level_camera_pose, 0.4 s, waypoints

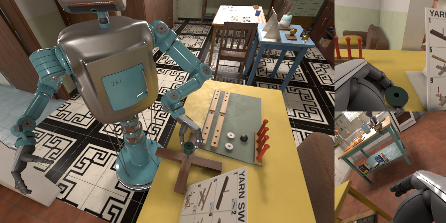R -506 570 269, 85 35 -41, -51 30 -81, 96, tips 15 -12 123, 21 106 124, 4 106 125. L 68 573 383, -13 68 -72, -98 0 19, 26, tips 15 -24 125, 22 -65 126, 5 -67 125. Base. Camera 678, -3 69 72, 100 4 0
R374643317585535459449530419096t500500500i500500500m500500500 L517643346487568428402500519026t500500500i500500500m500500500 B500500500

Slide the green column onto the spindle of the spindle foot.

L517654346487568428402500518011t502478494i499516495m500504499
